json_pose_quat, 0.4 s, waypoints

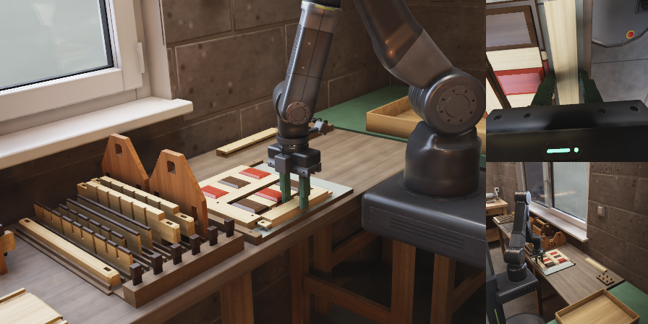R 311 163 838, 0 0 -100, -100 1 0, 39. Base. Camera -434 1043 1359, 67 -66 -35, -71 -70 -6
{"arm": {"position": [0.311, 0.163, 0.838], "rotation": [0.001, 0.705, -0.710, 0.002], "gripper": 0.039}, "base": [0.000, 0.000, 0.000]}

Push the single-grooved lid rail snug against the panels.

{"arm": {"position": [0.311, 0.163, 0.853], "rotation": [0.000, 0.713, -0.701, 0.002]}}
